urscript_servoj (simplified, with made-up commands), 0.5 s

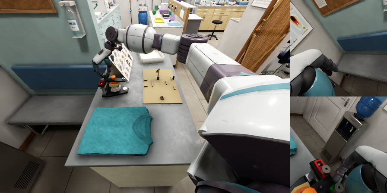R joints 102 54 -80 74 114 -65 -56, 818 -343 139, 1 2 -100, 37 93 2, 21, tips 21 37 153, 34 78 155, 9 78 155. L joints 106 39 -45 106 61 -110 49, 721 175 466, 1 0 -100, -100 0 -1, 119, tips 22 14 152, 30 -130 154, 6 -130 154. Torso joints 488. Base. Head -47 45. Camera 167 -59 574, 48 -51 -71, -73 -68 0
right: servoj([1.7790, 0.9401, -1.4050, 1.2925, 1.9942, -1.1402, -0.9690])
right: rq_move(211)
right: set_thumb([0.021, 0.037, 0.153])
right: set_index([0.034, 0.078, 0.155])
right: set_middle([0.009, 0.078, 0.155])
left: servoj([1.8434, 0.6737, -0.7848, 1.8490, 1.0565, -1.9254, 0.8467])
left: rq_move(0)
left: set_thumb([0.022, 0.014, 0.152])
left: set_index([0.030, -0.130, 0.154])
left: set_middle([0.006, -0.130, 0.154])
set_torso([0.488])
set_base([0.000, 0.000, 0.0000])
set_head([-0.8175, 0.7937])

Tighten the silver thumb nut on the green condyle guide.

right: servoj([1.7794, 0.9419, -1.4054, 1.2959, 1.9923, -1.1371, -0.9635])
right: rq_move(255)
right: set_thumb([0.023, 0.059, 0.146])
right: set_index([0.032, 0.066, 0.151])
right: set_middle([0.008, 0.065, 0.150])
